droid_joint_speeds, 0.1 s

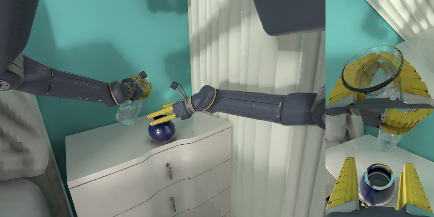R joints 31 -7 -49 65 -125 31 -55, 617 293 111, 38 87 -31, 92 -40 0, 110. L joints 45 54 -73 85 -83 -24 -61, 749 343 220, 92 -39 -6, -32 -64 -69, 0. Camera -109 201 359, 95 9 -29, 6 -99 -10

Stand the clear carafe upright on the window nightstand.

[-0.18, 0.33, 0.06, 0.80, -0.59, 0.36, 0.54, 0.00, -0.07, -0.38, 0.27, -0.11, 0.79, -0.20, -0.37, 1.00]
